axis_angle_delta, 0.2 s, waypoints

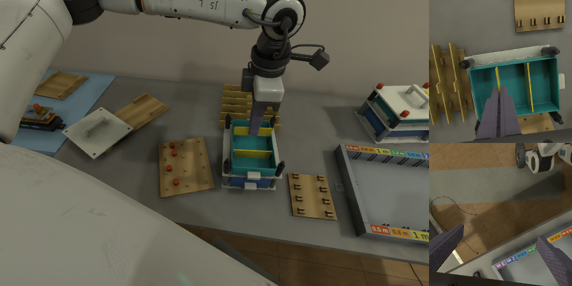R 329 -425 218, 0 0 -100, 30 95 0, 128. L 482 112 121, -1 0 -100, -90 -43 1, 2. Base. Head 29 52. Camera 136 36 494, 54 30 -78, 48 -88 0

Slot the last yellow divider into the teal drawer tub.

right position: 0.0 0.0 0.0
left position: -0.1 0.0 -1.0; rotation: 0.47 -0.88 -0.08 0.1; gripper: 0.3
base: 0.0 0.0 0.0
